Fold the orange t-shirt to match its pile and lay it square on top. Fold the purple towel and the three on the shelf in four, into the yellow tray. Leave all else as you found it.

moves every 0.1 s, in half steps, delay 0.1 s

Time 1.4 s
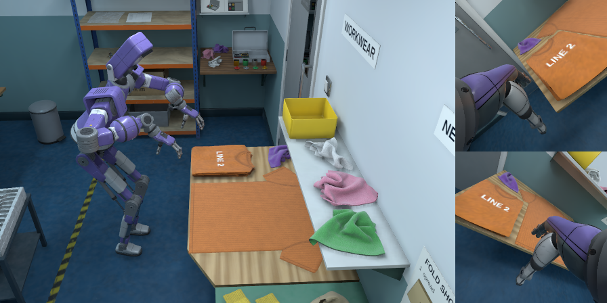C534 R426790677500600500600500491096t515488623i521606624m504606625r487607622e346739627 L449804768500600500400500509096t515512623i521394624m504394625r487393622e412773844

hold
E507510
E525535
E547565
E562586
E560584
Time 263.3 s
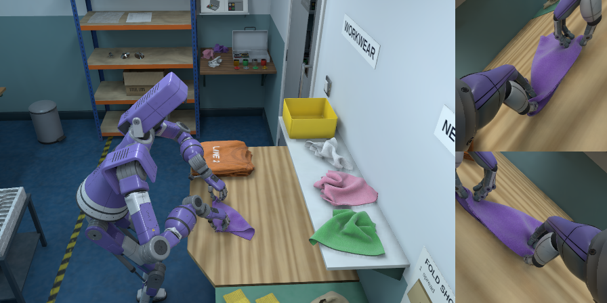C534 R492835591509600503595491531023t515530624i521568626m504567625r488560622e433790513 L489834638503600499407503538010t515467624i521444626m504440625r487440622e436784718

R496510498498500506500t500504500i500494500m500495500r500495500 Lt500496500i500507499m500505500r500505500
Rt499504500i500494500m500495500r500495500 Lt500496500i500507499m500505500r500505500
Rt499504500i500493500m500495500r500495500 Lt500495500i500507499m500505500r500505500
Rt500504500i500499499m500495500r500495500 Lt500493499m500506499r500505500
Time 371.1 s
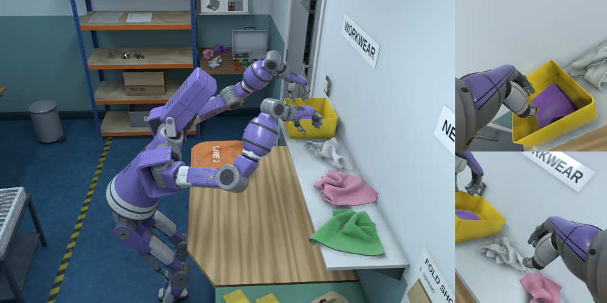C534 R580698588542589516579455541032t515524624i521571625m504571625r487571621e507720534 L583705664514599501401514495030t515476624i521431626m504431625r487430622e506715685

R485512523489490481500i500499500m500499500r500496500
R485516527487490479500t501513497i500493499m500496499
R485522529487490477500t500502500i500498500m500499500
R486524533487488475500t501510498i500494499m500496499
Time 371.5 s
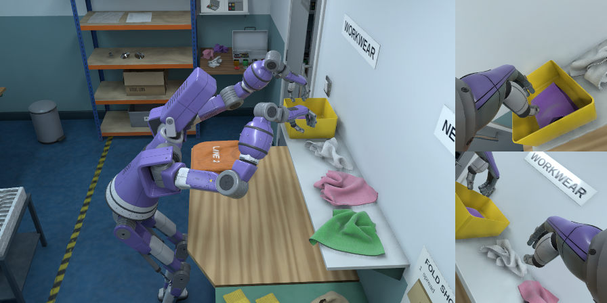C534 R578700593554583512569448550019t515533623i521566625m504567625r487567621e506724531 L583705664514599501401514495030t515476624i521431626m504431625r487430622e506714685

R488530535485488475500t499494501i500501500m499500500
R488536537483486473500
R488540539483486471500i500503501
R490544540485486471500t500497501
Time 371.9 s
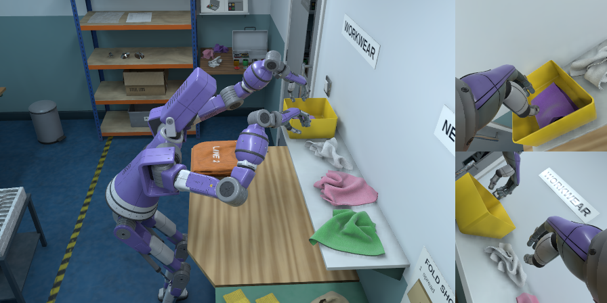C534 R576706600568573509554442561022t515529624i521565625m504566625r487567621e506731528 L583705664514599501401514495030t515476624i521431626m504431625r487430622e506714685

R494546540485486473500
R496548540485486473500
R496548540483488473500
R496546538485488475500
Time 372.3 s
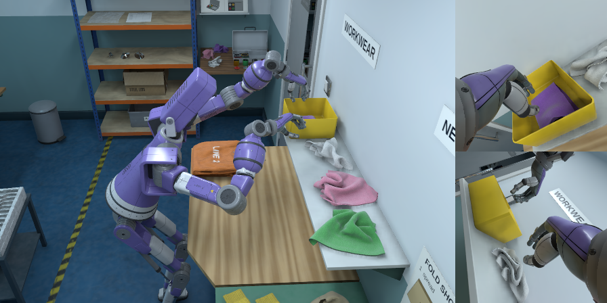C534 R575715609580559509535441572024t515527625i521567626m503566625r487567621e506739527 L583705664514599501401514495030t515476624i521431626m504431625r487430622e506714685

R506544536489490479500e502530504
R520548535491492484500
R534548534493494488500
R541544530495494490500
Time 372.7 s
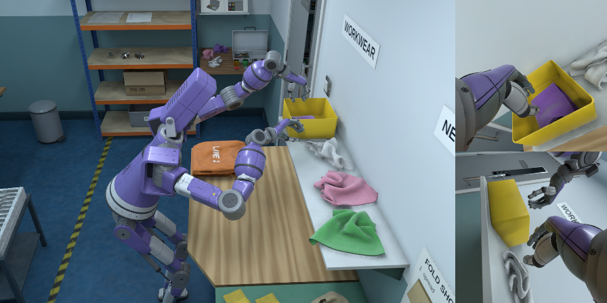C534 R577723615587549510523443578024t515527625i521566626m503566625r487567621e506746528 L583705664514599501401514495030t515476624i521431626m504431625r487430622e506715685

R539542524494496492500
R531534518496496492500
R517518511
R506506504
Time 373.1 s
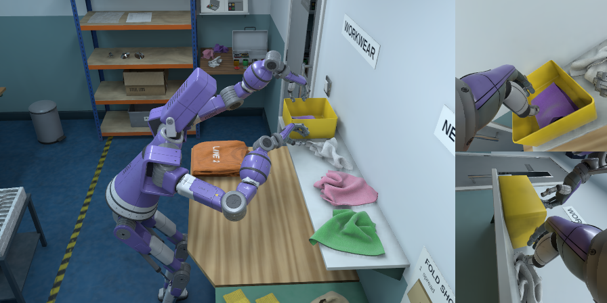C534 R585732621590543511516444582024t515527625i521566626m503566625r487567621e508752533 L583705664514599501401514495030t515476624i521431626m504431625r487430622e506715685

hold
R500500500
hold
R504504502
R508506504
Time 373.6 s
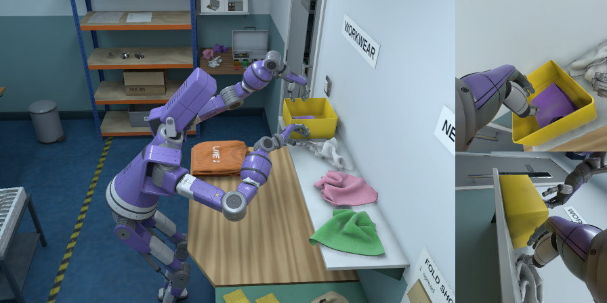C534 R585732621590542511516444581024t515527625i521566626m503566625r487567621e508752533 L583705664514599501401514495030t515476624i521431626m504431625r487430622e506715685

R514508507
R518508507
R520510505
R520508503
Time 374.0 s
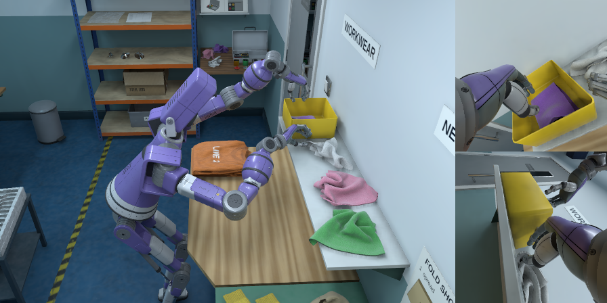C534 R588734623590543511516444581024t515527625i521566626m503566625r487567621e509753535 L583705664514599501401514495030t515476624i521431626m504431625r487430622e506715685

R516506503
R512502503
R508502502
hold
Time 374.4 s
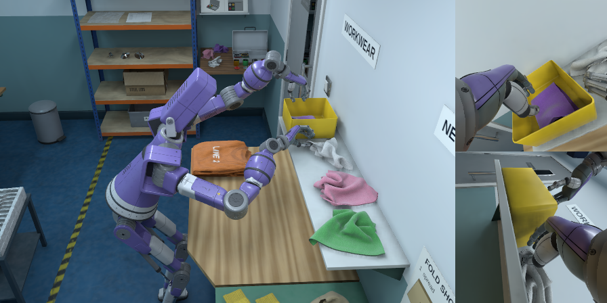C534 R591735623590543511516444581024t515527625i521566626m503566625r487567621e510753537 L583705664514599501401514495030t515476624i521431626m504431625r487430622e506715685

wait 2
Rt500506500i500494500m501496501r500496500
hold
Rt500506500i500494500m500495500r500496500
Rt500505500i500494500m500494500r500496500
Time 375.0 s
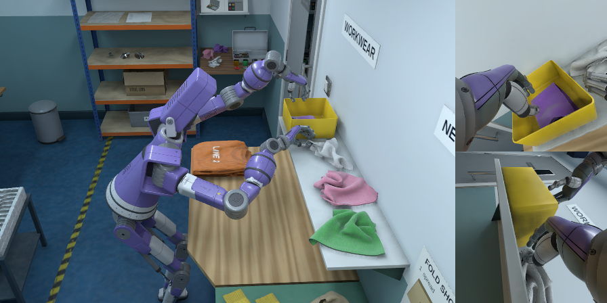C534 R592735623590543511516444581016t515531625i521562626m504563626r487564621e510753537 L583705664514599501401514495030t515476624i521431626m504431625r487430622e506715685

Rt500505500i500494500m500494500r500496500
Rt500505500i500494500m500494500r500496500
Rt500505500i500493500m500494500r500495500
Rt500506499i500493499m500494499r500495500
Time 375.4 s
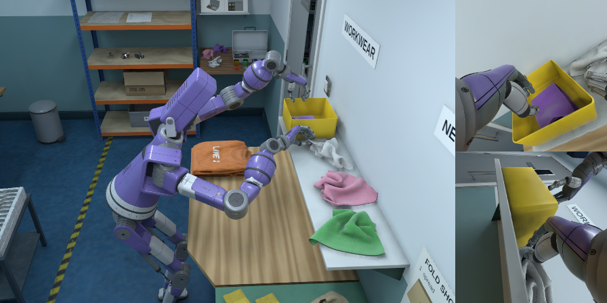C534 R592735623590543511516444581004t515537625i521555626m504556626r487559621e510753537 L583705664514599501401514495030t515476624i521431626m504431625r487430622e506715685

Rt500508499i500492498m500494499r500495500
Rt500506499m500493499r500495500
Rt500506498i499495498m500498499r500494500
Rt502522492i498486495m501494496r500494500
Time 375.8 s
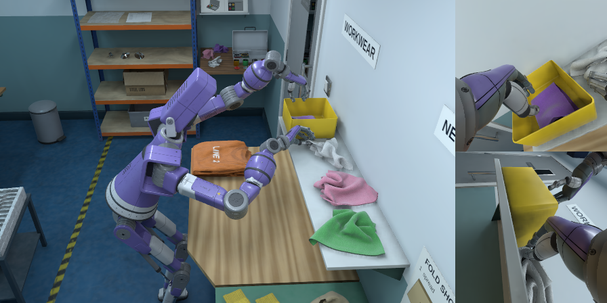C534 R592735623590543511516444581001t515537626i522553626m504552627r487553621e510753537 L583705664514599501401514495030t515476624i521431626m504431625r487430622e506715685

Rt504537483i497478490m501490494
Rt506546474i497472485m501486492
hold
R502500500
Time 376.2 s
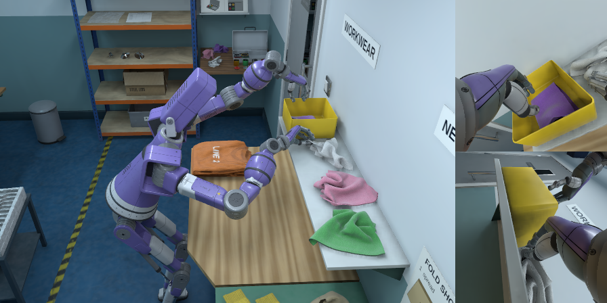C534 R592735623590543511516444581000t515539625i522552626m504551626r487547622e510753537 L583705664514599501401514495030t515476624i521431626m504431625r487430622e506715685

hold
hold
hold
R502500500
hold
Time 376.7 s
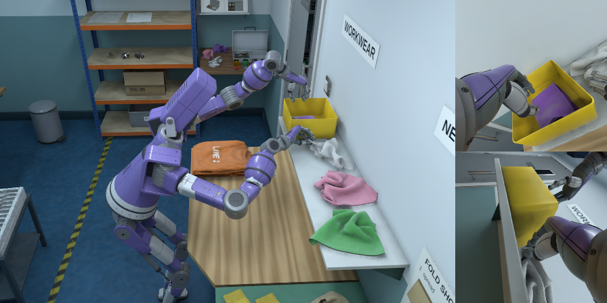C534 R592735623590543511516444581000t515540625i522552626m506552626r487547621e510753537 L583705664514599501401514495030t515476624i521431626m504431625r487430622e506715685

R502500500
hold
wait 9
R498492498502500504500 L496498502500500498500t500502500i500498500m500498500r500498500
R496484498506502508500 L492498504500502496500t500507500i500493500m500493500r500492500
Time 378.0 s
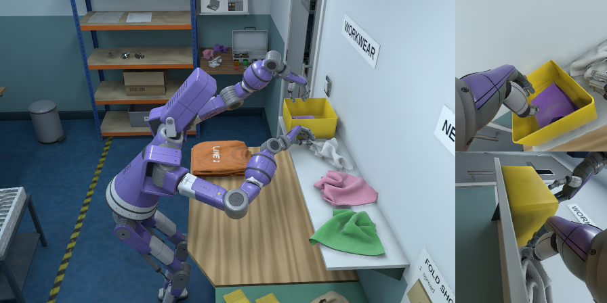C534 R592735623590543511516444581000t515540625i522552626m506552626r487547621e510753537 L583705664514599501401514495030t515476624i521431626m504431625r487430622e506715685

R492478496509502510500 L488496505500502496500t500510500i500491500m500490500r500490500
R490478498511502513500 L486498505500502496500i500493500
R492474494513502513500 L484496503500502494500
R492472494513502515500 L484496505500504494500m500499500
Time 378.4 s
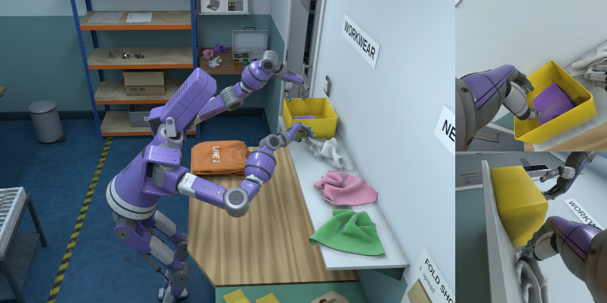C534 R591731622586549513522440577000t515540625i522552626m506552626r487547621e510751537 L580704665518598501402518496049t515485624i521422626m504421625r487421622e506717688

R492470494515502517500 L482496505500504494500
R492470494515504519500 L482496507498504492500
R492470492517504519500e502478500 L480496505498504492500
R494470492519504519500 L480496507500504492500
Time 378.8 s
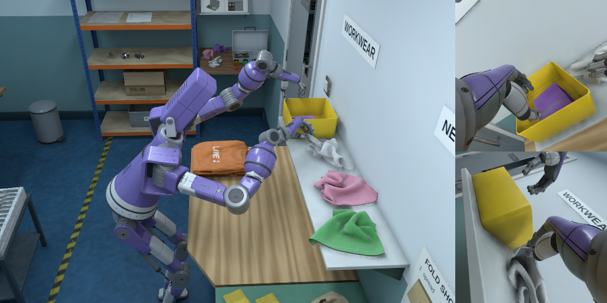C534 R589725621580557517531435570000t515540625i522552626m506552626r487547621e511748538 L577703666523597500403523499050t515486624i521421626m504420625r487420622e506720693

R497472490519504521500 L480498507500504492500
R497474490519504523500 L480498507500504490500
R499474490521504523500 L478500507500504490500
R499474490523504525500 L478498509499504490500
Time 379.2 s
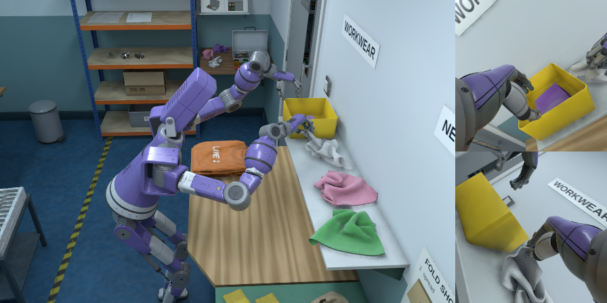C534 R588720619571566524543432559000t515540625i522552626m506552626r487547621e511744538 L573702668530595500405530502050t515486624i521421626m504420625r487420622e505724697

R499470488523504525500 L480500509499506490500
R499472490523504525500 L480500509498506492500
R501472488523504525500 L480502509498508492500
R501472488523504525500 L480502509499508490500
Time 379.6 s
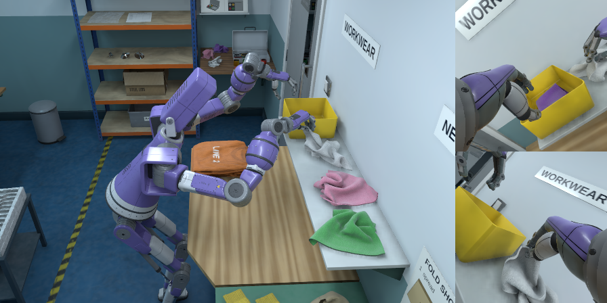C534 R587714618559573534557432547000t515540625i522552626m506552626r487547621e512741539 L569702669537593497407537505050t515486624i521421626m504420625r487420622e503729702

R499474488523504525500 L480504509499508490500
R499476488525504527500 L480504509498508490500
R501476486525504527500 L482504509499508490500e483520529
R501476486523504525500 L482506507498508492500e485520525
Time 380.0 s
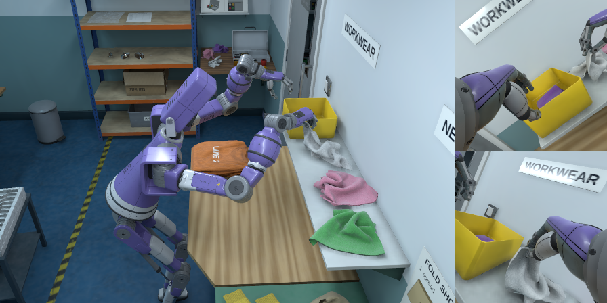C534 R586709615545576546571438533000t515540625i522552626m506552626r487547621e512738541 L565703671544590494411544510050t515486624i521421626m504420625r487420622e501734708

R501480486523504525500 L482506509498506492500
R501482486523504525500 L484508507498508492500
R501482486523506525500e500484502 L484508509499508490500
R501484488523506525500e498482498 L484510509499508490500
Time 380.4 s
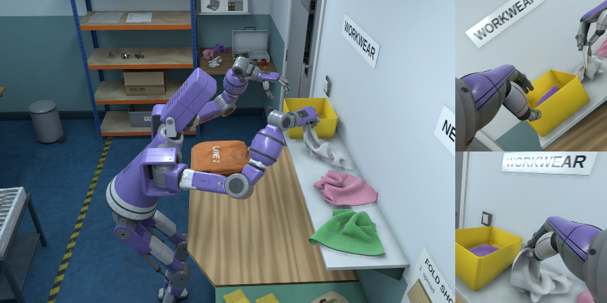C534 R586705613533575558582447522000t515540625i522552626m506552626r487547621e513736542 L561704673549586491415550514050t515486624i521421626m504420625r487420622e498738712

R503486488521504523500e500488502 L484508509498506492500
R503488488521504523500 L486510507498506492500
R500490490519502521500 L488508505498506492500
R500492490519502521500 L490510505498506494500
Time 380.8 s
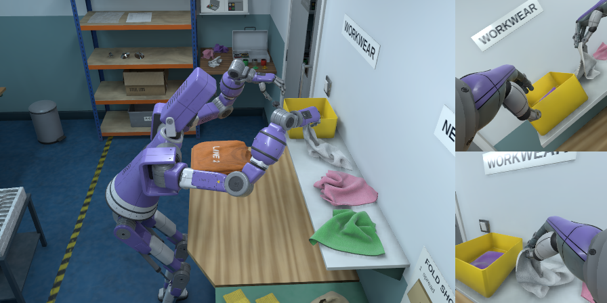C534 R586702611523571567590458513000t514540625i522552626m506552626r487547621e513733542 L558705674554583488419555517050t515486624i521421626m504420625r487420622e494744717

R503494488517504521500 L490510505498506494500
R503494488515504519500 L492510506498506494500
R502496490515504517500i496472486 L492510506498506494500
R500498492515502515500 L492510506498504494500
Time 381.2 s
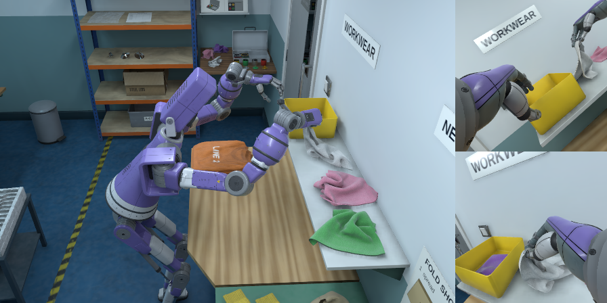C534 R586700609515565575595471506000t514540625i522552626m506552626r487547621e513732543 L556707675558580485422560520050t515486624i521421626m504420625r487420622e491748719

R500500492513502515500 L494508506498504494500
R500500492511502513500 L496506504500504496500
R502500494509502510500 L496506504500504496500
R502500494507502510500 L496506504
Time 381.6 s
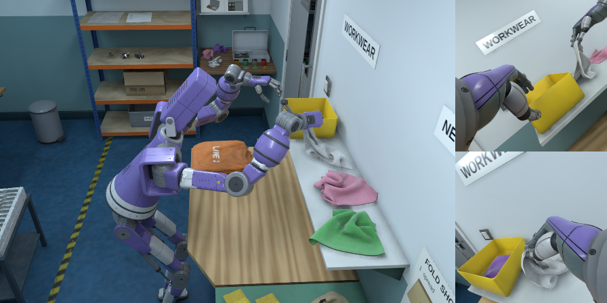C534 R586700608509557581598481502000t514539625i522551626m506552626r487547621e513733543 L555709676561578482426563522050t515486624i521421626m504420625r487420622e488752721

hold
R500500500502500502500
hold
hold
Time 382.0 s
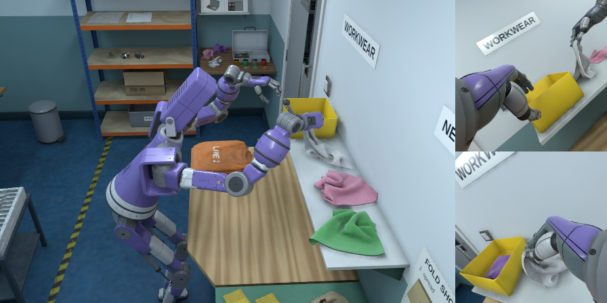C534 R586700607508555583599485501000t514539625i522551626m506552626r487547621e513733543 L555710677561577481426564523050t515486624i521421626m504420625r487420622e487753722

L500502500
hold
L500500500500500498500
hold
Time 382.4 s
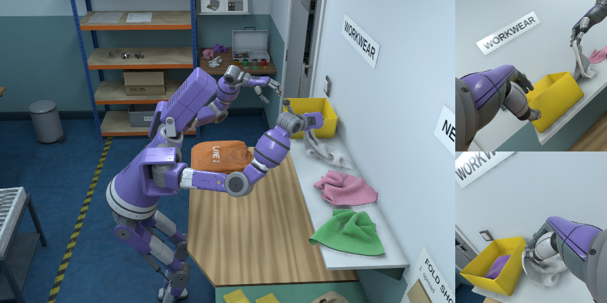C534 R586700607508555583599485501000t514539625i522551626m506552626r487547621e513733543 L555710677561577481426564523050t515486624i521421626m504420625r487420622e487753722

hold
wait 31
B498500500
B490500500
B477500500
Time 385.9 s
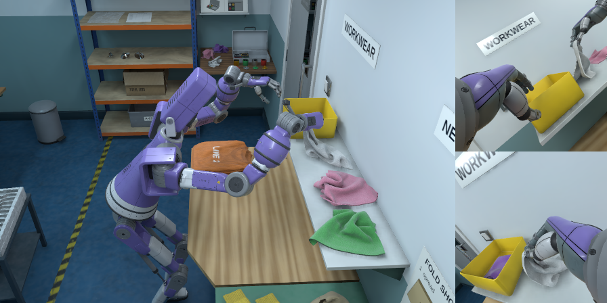C534 R586700607508555583599485501000t514539625i522551626m506552626r487547621e513733543 L555710676562577481427564523050t515486624i521421626m504420625r487420622e487754722

R492496500 B464500500
B452500499
B443499499
B437499499
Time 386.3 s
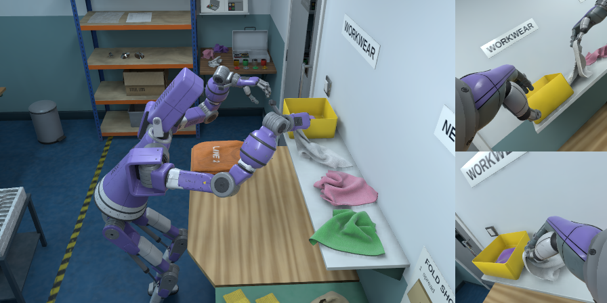C534 R570700606508555583599485501000t514539625i522551626m506552626r487547621e500733542 L539710676561577481427564523050t515486624i521421626m504420625r487420622e474754721

B434499500
B434500500
B437500500
B444500499
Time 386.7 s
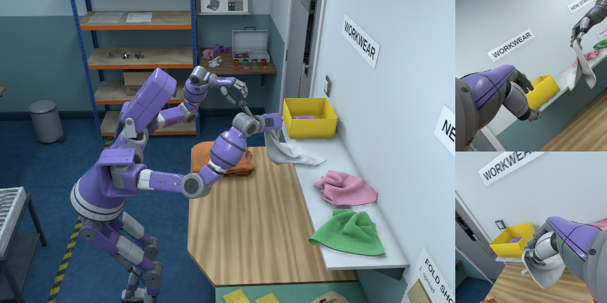C534 R542700605508555583599485501000t514539625i522551626m506552626r487547621e473733540 L511710674562577481427564523050t515486624i521421626m504420625r487420622e448754720

B454500499
B466500500
B478500500
hold
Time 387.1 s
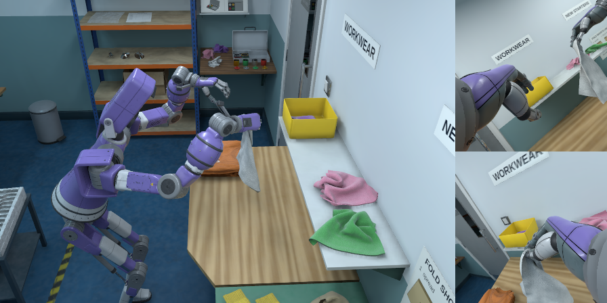C534 R525700603508555583599485500000t514539625i522551626m506552626r487547621e452733539 L494709673562576481427565523050t515486624i521421626m504420625r487420622e427754719

hold
hold
hold
hold
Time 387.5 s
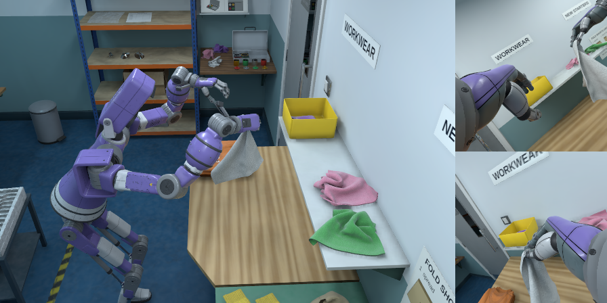C534 R524700603508555583599485500000t514539625i522551626m506552626r487547621e450733539 L493710673561577481427564523050t515486624i521421626m504420625r487420622e426754718

hold
hold
hold
hold
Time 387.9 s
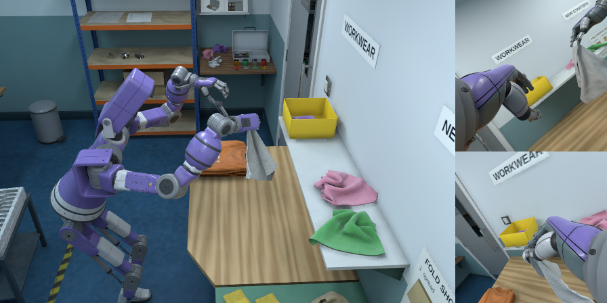C534 R524700603508555583599485500000t514539625i522550626m506552626r487547621e450733539 L493710673562577481427564523050t515486624i521421626m504420625r487420622e426754718

hold
hold
hold
hold
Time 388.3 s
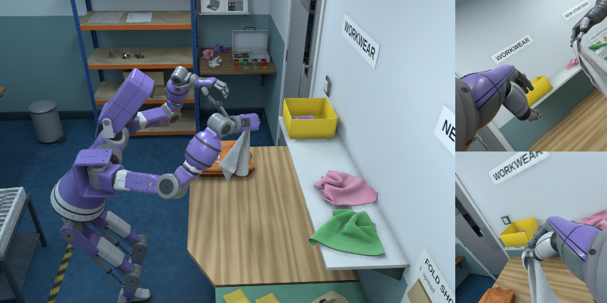C534 R524700603508555583599485501000t514539625i522550626m506552626r487547621e450733539 L493710673562577481427564523050t515486624i521421626m504420625r487420622e426754718

hold
hold
hold
hold
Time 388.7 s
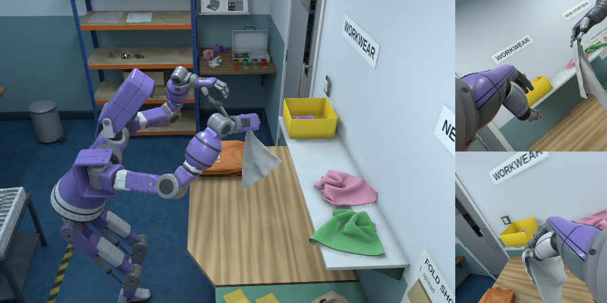C534 R524700603508555583599485500000t514539625i522550626m506552626r487547621e450733539 L493710673562577481427564523050t515486624i521421626m504420625r487420622e426754718

hold
hold
hold
hold
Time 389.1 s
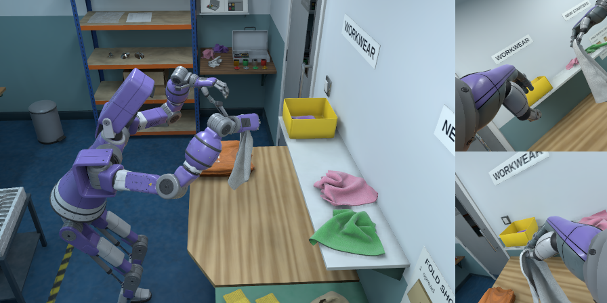C534 R524700603508555583599485500000t514539625i522550626m506552626r487547621e450733539 L493710673562577481427564523050t515486624i521421626m504420625r487420622e426754718

hold
hold
hold
hold
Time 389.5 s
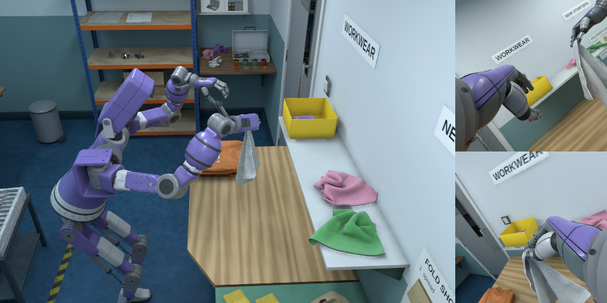C534 R524700603508555583599485500000t514539625i522550626m506552626r487547621e450733539 L493710673562577481427564523050t515486624i521421626m504420625r487420622e426754718

hold
hold
hold
hold
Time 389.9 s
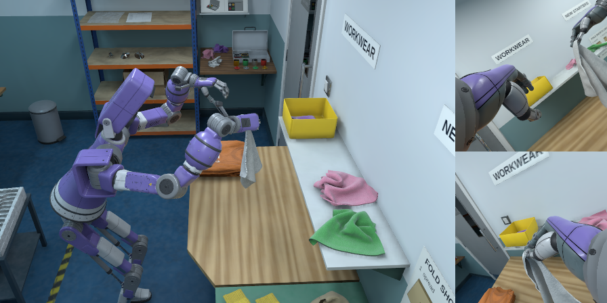C534 R524700603508555583599485500000t514539625i522550626m506552626r487547621e450733539 L493710673562577481427564523050t515486624i521421626m504420625r487420622e426754718

hold
hold
hold
hold
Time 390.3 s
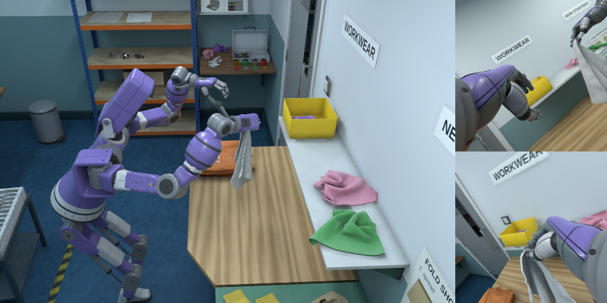C534 R524700603508555583599485500000t514539625i522550626m506552626r487547621e450733539 L493710673562577481427564523050t515486624i521421626m504420625r487420622e426754718

hold
hold
hold
hold
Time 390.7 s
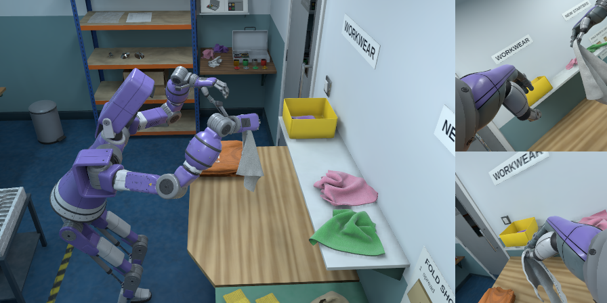C534 R524700603508555583599485500000t514539625i522550626m506552626r487547622e450733539 L493710673562577481427564523050t515486624i521421626m504420625r487420622e426754718

hold
hold
hold
hold
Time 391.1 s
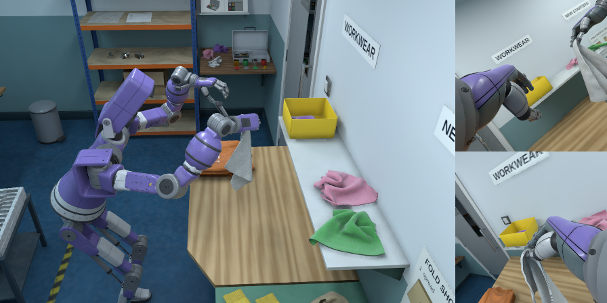C534 R524700603508555583599485500000t514539625i522550626m506552626r487547622e450733539 L493710673562577481427564523050t515486624i521421626m504420625r487420622e426754718

hold
hold
hold
hold
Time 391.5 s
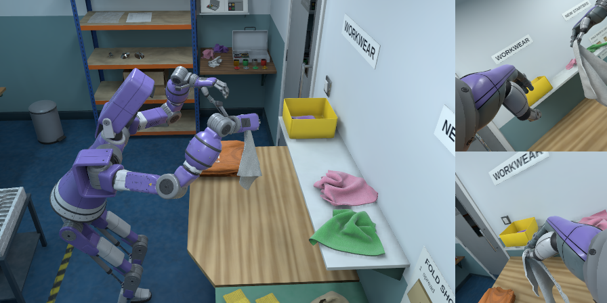C534 R524700603508555583599485500000t514539625i522550626m506552626r487547622e450733539 L493710673562577481427564523050t515486624i521421626m504420625r487420622e426754718

hold
hold
hold
hold
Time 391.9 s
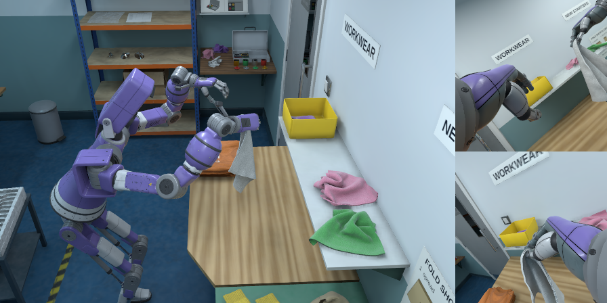C534 R524700603508555583599485500000t514539625i522550626m506552626r487547622e450733539 L493710673562577481427564523050t515486624i521421626m504420625r487420622e426754718

hold
hold
hold
hold
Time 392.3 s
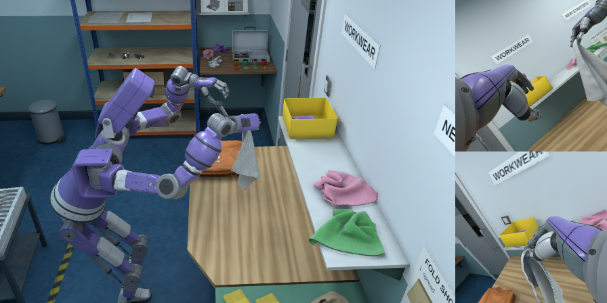C534 R524700603508555583599485500000t514539625i522550626m506552626r487547622e450733539 L493710673562577481427564523050t515486624i521421626m504420625r487420622e426754718

hold
hold
hold
hold
